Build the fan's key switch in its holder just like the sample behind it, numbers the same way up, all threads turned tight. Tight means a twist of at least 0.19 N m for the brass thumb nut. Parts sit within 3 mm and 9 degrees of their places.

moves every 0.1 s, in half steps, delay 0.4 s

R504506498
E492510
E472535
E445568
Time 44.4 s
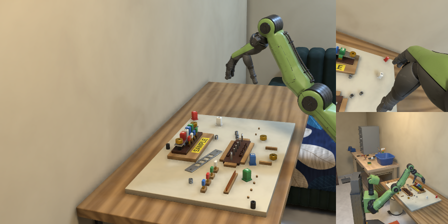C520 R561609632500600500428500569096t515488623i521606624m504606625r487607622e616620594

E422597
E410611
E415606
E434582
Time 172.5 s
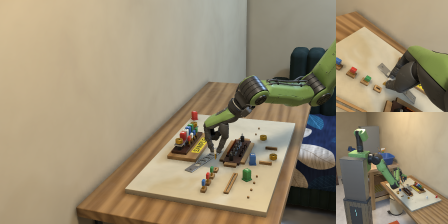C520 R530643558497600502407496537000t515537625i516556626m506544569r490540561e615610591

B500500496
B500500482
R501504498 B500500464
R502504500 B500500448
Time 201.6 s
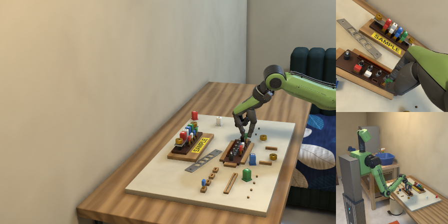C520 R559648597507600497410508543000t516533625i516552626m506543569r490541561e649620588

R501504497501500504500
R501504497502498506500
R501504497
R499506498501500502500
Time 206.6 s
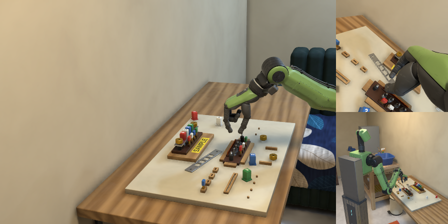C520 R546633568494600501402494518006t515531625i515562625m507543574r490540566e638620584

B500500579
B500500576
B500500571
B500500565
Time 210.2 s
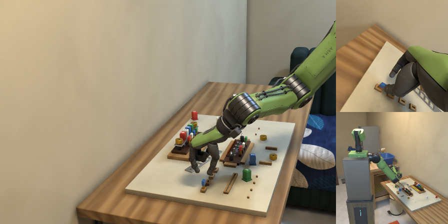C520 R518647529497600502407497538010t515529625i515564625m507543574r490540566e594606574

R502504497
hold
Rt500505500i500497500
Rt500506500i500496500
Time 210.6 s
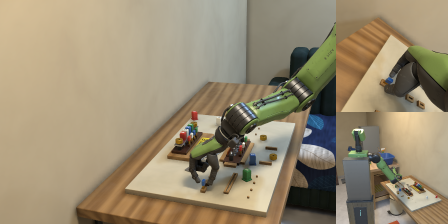C520 R518654529500600501407500538010t515529625i515564625m507543574r490540566e595608572

Rt500506500i500496500
Rt500505500i500496500
Rt500505500i501496500
Rt500505500i501496500
Rt500505500i501495500
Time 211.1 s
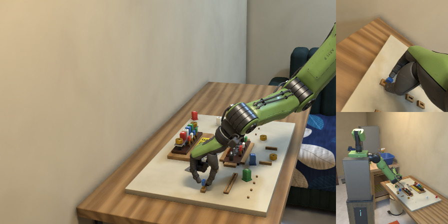C520 R519654529500600500407500538004t515533625i515561625m507543574r490540566e596608572

Rt500503499i500497499r500500499
Rt500504498i500496498m500500497r500500497
hold
R500502496t501507498i501494499m500500497r500500497
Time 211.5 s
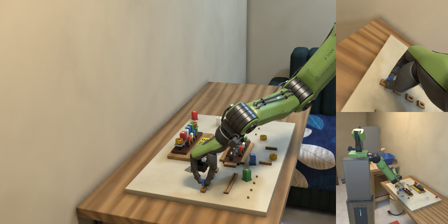C520 R519654529500600500407500538000t515538625i516558626m506543574r490540566e596608572

R500492496m500500497r500501498
R500480496502500501500
R502468497502500504500
R502460497504498505500
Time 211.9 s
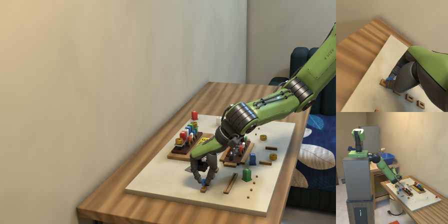C520 R518654529500600500407500538000t515538624i516558625m507543572r490540564e596608572

R502474497m500500499r500500499
hold
hold
hold
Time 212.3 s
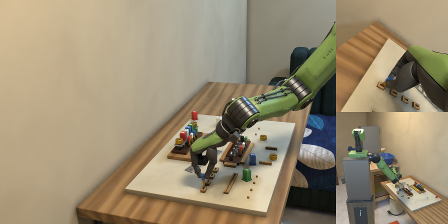C520 R518648529498600502407497538000t515539625i516558626m507543569r490541562e595607573

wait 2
B500500493
B500500481
R501504498 B500500466
R500504500499502502500 B500500453
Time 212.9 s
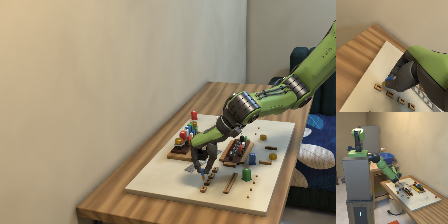C520 R519645529497600503407496537000t515539625i516558626m507544568r490541561e594606574

B500500442
R501504498 B500500434
B500500428
R501504498 B500500425
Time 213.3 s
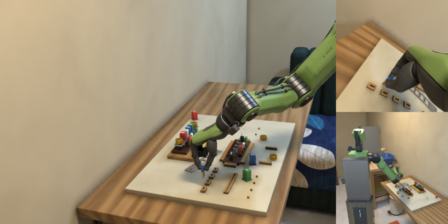C520 R519645537497600503409496542000t515539625i516558626m507544568r490541561e596606578

B500500425
B500500427
R501504496 B500500433
B500500440
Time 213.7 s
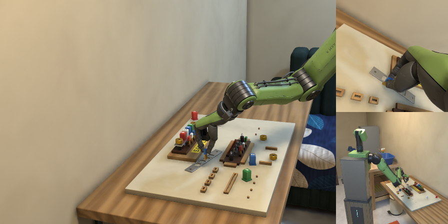C520 R524645567497600503419496559000t515539625i516558626m507544568r490541561e608606593

B500500450
R498502496 B500500462
B500500476
R498502494 B500500490
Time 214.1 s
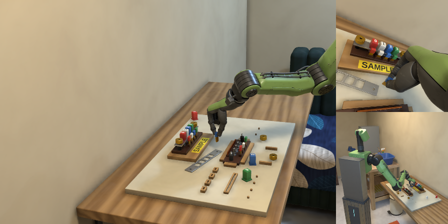C520 R537645600498600504434496575000t515539625i516558626m507544568r490541561e625606606

R496504494
hold
R498504496
hold
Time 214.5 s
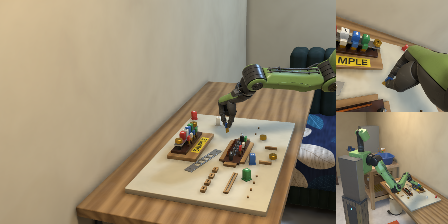C520 R547645616498600504443496582000t515539625i516558626m507544568r490541561e635606612

hold
R507498476502486502500
R517490455504472502500
R522488445504466504500
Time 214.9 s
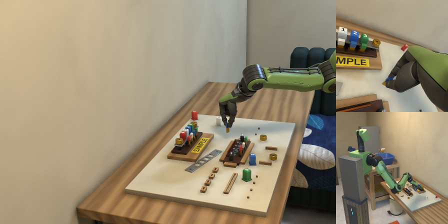C520 R547645616498600504443496582000t515539625i516558626m507544568r490541561e635606612

R522488443504466504500
R522488443504466504500
R522490441504466504500
R524490441502466504500
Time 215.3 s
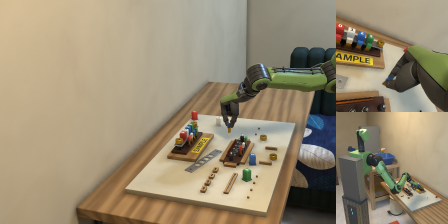C520 R549644612497600505436494576000t515539625i516558626m507544568r490541561e638606612

R524494441502468506500
R520518451498474502500
R515544463496484498500
R507550478496492496500
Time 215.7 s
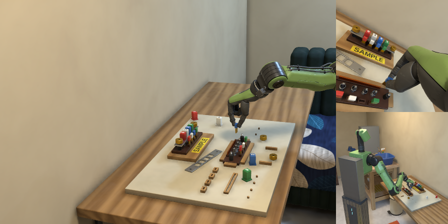C520 R554640601493600507418490557000t515539625i516558626m507544568r490541561e646607613

R502544490496498496500
R500526496
R500512496
hold
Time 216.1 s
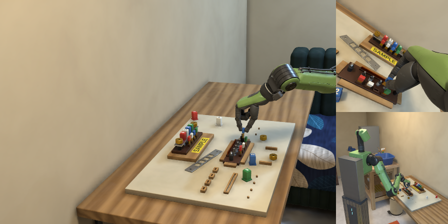C520 R558642592490599505409489541000t515539625i516558626m507544568r490541561e652609611

hold
R500506498
R500508500500498502500
R500508498
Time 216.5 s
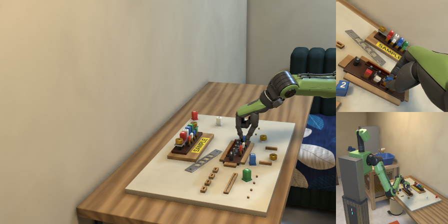C520 R558648591492600503409491540000t515539625i516558626m507544568r490541561e653610609

R500508498
R500510496
R500510496
R500510496
R500510498500500500500
